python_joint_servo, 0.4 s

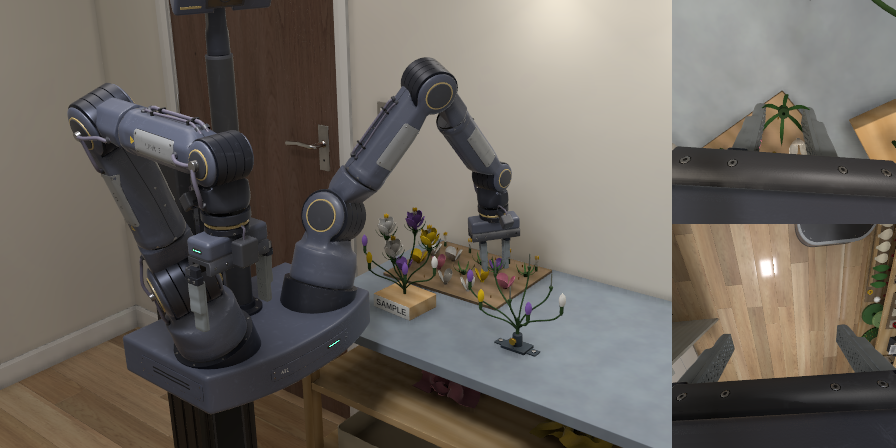R joints 23 -2 18 92 -19 89 -5, 359 -337 415, 0 0 -100, 0 100 0, 110. L joints 13 27 -60 108 26 36 54, 243 554 136, 2 7 -100, -68 -73 -7, 38. Torso joints 574. Base. Camera 1239 -1062 973, -63 68 -36, 74 67 -4
right.servo_j([0.399, -0.043, 0.315, 1.600, -0.335, 1.554, -0.082])
right.gripper.move(0.110)
left.servo_j([0.223, 0.475, -1.054, 1.890, 0.446, 0.632, 0.942])
left.gripper.move(0.038)
torso.move(0.574)
base.move(0.000, 0.000, 0.000)

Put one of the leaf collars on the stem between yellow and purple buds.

right.servo_j([0.399, -0.043, 0.315, 1.599, -0.334, 1.554, -0.082])
left.servo_j([-0.251, 0.332, -1.350, 1.854, 0.191, 0.867, 1.153])
left.gripper.move(0.035)
